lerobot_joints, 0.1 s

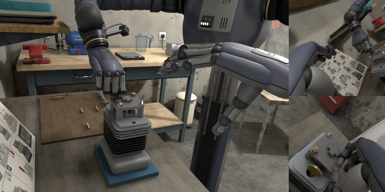R joints 85 41 -99 97 103 -45 -30, 522 -77 1057, 0 0 -100, 21 98 0, 2, tips 18 34 106, 19 60 107, 6 44 73, -10 40 65, -21 39 58. L joints 52 36 -27 64 120 -87 -74, 594 196 1165, 3 -65 -76, -4 76 -65, 96, tips 15 12 123, 21 -106 124, 4 -107 125, -13 -107 121, -28 -103 103. Torso joints 837. Base. Camera 895 335 1286, -72 -58 -36, -65 76 7
{"right_j1.pos": 85.3, "right_j2.pos": 40.8, "right_j3.pos": -98.5, "right_j4.pos": 96.9, "right_j5.pos": 102.8, "right_j6.pos": -45.3, "right_j7.pos": -29.9, "right_grip.pos": 2, "right_thumb_x.pos": 17.6, "right_thumb_y.pos": 34.5, "right_thumb_z.pos": 105.7, "right_index_x.pos": 18.7, "right_index_y.pos": 59.8, "right_index_z.pos": 107.1, "right_middle_x.pos": 6.2, "right_middle_y.pos": 43.5, "right_middle_z.pos": 72.9, "right_ring_x.pos": -9.7, "right_ring_y.pos": 40.0, "right_ring_z.pos": 64.7, "right_little_x.pos": -21.0, "right_little_y.pos": 39.2, "right_little_z.pos": 58.1, "left_j1.pos": 51.6, "left_j2.pos": 35.6, "left_j3.pos": -26.8, "left_j4.pos": 63.7, "left_j5.pos": 120.3, "left_j6.pos": -86.7, "left_j7.pos": -74.1, "left_grip.pos": 100, "left_thumb_x.pos": 15.3, "left_thumb_y.pos": 12.4, "left_thumb_z.pos": 122.9, "left_index_x.pos": 21.3, "left_index_y.pos": -105.8, "left_index_z.pos": 124.2, "left_middle_x.pos": 4.4, "left_middle_y.pos": -106.6, "left_middle_z.pos": 125.0, "left_ring_x.pos": -12.6, "left_ring_y.pos": -106.9, "left_ring_z.pos": 121.5, "left_little_x.pos": -27.9, "left_little_y.pos": -103.0, "left_little_z.pos": 103.0, "t1.pos": 837.1, "forward.pos": 0.0, "left.pos": 0.0, "turn_left.pos": 0.0}

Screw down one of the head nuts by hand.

{"right_j1.pos": 90.1, "right_j2.pos": 42.5, "right_j3.pos": -104.8, "right_j4.pos": 103.9, "right_j5.pos": 87.1, "right_j6.pos": -38.7, "right_j7.pos": -1.0, "right_grip.pos": 0, "right_thumb_x.pos": 18.2, "right_thumb_y.pos": 38.2, "right_thumb_z.pos": 104.3, "right_index_x.pos": 19.1, "right_index_y.pos": 56.4, "right_index_z.pos": 105.6, "right_middle_x.pos": 6.1, "right_middle_y.pos": 43.5, "right_middle_z.pos": 69.9, "right_ring_x.pos": -9.7, "right_ring_y.pos": 40.0, "right_ring_z.pos": 61.7, "right_little_x.pos": -20.6, "right_little_y.pos": 39.2, "right_little_z.pos": 56.2, "left_j1.pos": 51.7, "left_j2.pos": 35.7, "left_j3.pos": -26.8, "left_j4.pos": 64.0, "left_j5.pos": 120.4, "left_j6.pos": -86.7, "left_j7.pos": -73.7, "left_grip.pos": 100, "left_thumb_x.pos": 15.8, "left_thumb_y.pos": 11.6, "left_thumb_z.pos": 123.5, "left_index_x.pos": 21.3, "left_index_y.pos": -106.0, "left_index_z.pos": 124.3, "left_middle_x.pos": 3.9, "left_middle_y.pos": -106.0, "left_middle_z.pos": 125.4, "left_ring_x.pos": -12.6, "left_ring_y.pos": -106.9, "left_ring_z.pos": 121.5, "left_little_x.pos": -28.1, "left_little_y.pos": -104.7, "left_little_z.pos": 102.5, "t1.pos": 834.8, "forward.pos": -0.1, "left.pos": 0.0, "turn_left.pos": 0.0}
